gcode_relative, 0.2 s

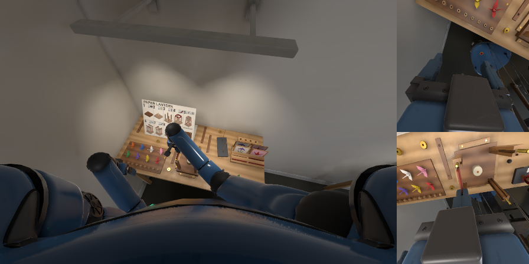R 443 122 215, 0 1 -100, -22 -97 -1, 3. L 292 396 254, 9 8 -99, 0 -100 -8, 94. Base. Camera 100 0 965, 54 0 -84, 0 -100 0

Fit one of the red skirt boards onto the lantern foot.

T1 G91 G1 X0.6 Y-0.2 Z-3.7 A0.0 B0.0 C0.0 S0.3
